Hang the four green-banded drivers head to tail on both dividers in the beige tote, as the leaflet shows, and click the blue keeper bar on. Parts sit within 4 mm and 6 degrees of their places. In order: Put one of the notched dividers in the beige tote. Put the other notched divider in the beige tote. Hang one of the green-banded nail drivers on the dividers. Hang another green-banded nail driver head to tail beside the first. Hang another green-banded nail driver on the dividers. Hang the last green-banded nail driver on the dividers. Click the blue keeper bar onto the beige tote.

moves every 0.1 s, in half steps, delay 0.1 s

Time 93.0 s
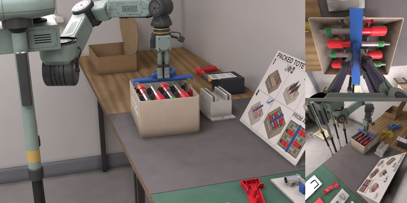C518 R504623704500600500516500401015e431573756

hold
hold
hold
hold
R500510500
R498522501500502500500
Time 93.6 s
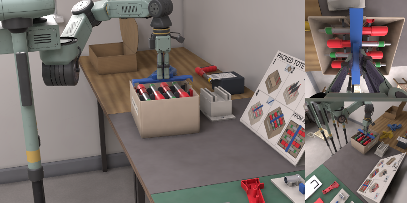C518 R504624704500600500517500401015e431574756

R498526501
R500522500
R500520500
R500520500
R500518500499500498500
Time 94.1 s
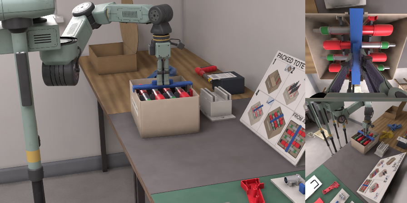C518 R504630704500600500516500401015e431576757

R500516500
R500512500
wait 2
R500506500
R500502500
R500498500
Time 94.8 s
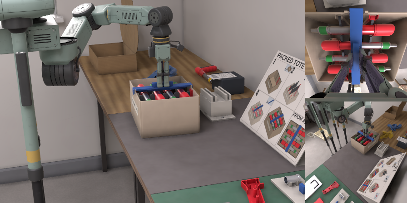C518 R503631704500600500516500401015e431577757

R500494500
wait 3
R500496500
R500500500500500500510
hold
hold
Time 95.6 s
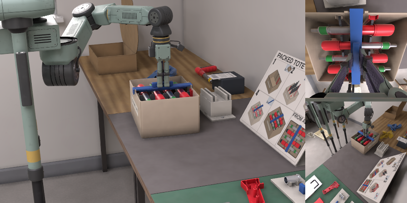C518 R504631704500600500516500401019e430577757

hold
R500498500500500500503
R500488500
R500472500500500500507
R500446500
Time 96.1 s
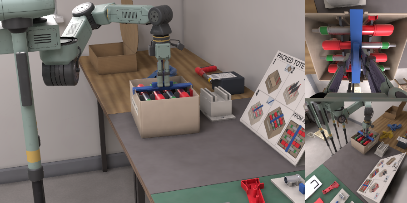C518 R504630704500600500516500401029e430576757

R500422500500500500511
R500410500
R500416500500500500507
R500434500
R500458500
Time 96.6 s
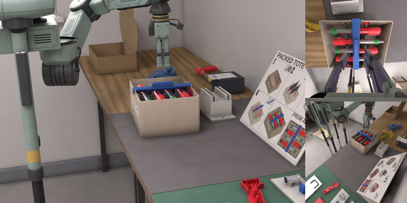C518 R504609704501600499516499401045e430569754

R500482500
hold
R500500500
hold
hold
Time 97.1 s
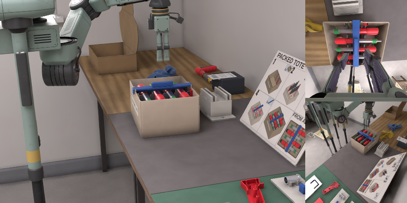C518 R503606704501600499516499401045e430566753

hold
hold
hold
hold
hold
